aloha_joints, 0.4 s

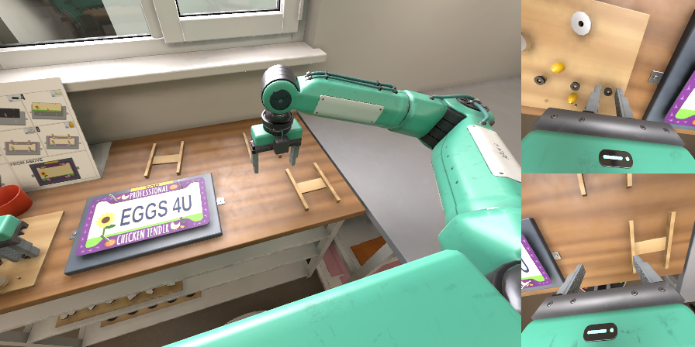R joints 83 43 -76 117 89 -100 74, 500 -166 117, 0 0 -100, 0 -100 0, 92. L joints 77 82 -85 115 85 -83 33, 465 461 26, 1 0 -100, 0 -100 0, 27. Torso joints 513. Base. Head -16 48. Camera 130 -21 522, 64 -19 -75, -28 -96 0
[1.342, 1.439, -1.478, 2.010, 1.483, -1.453, 0.575, 0.24, 1.450, 0.755, -1.331, 2.049, 1.556, -1.752, 1.285, 0.84, 0.513, 0.000, 0.000, 0.000, -0.281, 0.839]

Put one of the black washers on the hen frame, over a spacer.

[1.342, 1.438, -1.478, 2.009, 1.484, -1.453, 0.575, 0.11, 1.450, 0.755, -1.331, 2.049, 1.556, -1.752, 1.285, 0.84, 0.513, 0.000, 0.000, 0.000, -0.282, 0.838]
